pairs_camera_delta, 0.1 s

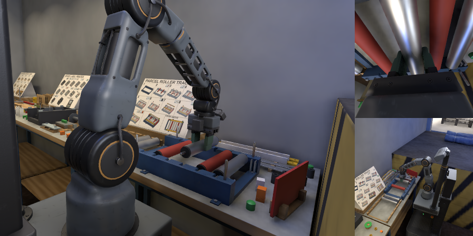R 83 93 711, -6 98 17, 80 15 -59, 37. Base. Camera 299, 6 -98 -17

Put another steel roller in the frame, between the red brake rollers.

position x=+1 y=+16 z=+1 rotation rx=+0.0 ry=+0.0 rz=-0.1 grip=-37 | base forward=+0 left=+0 turn_left=+0.0
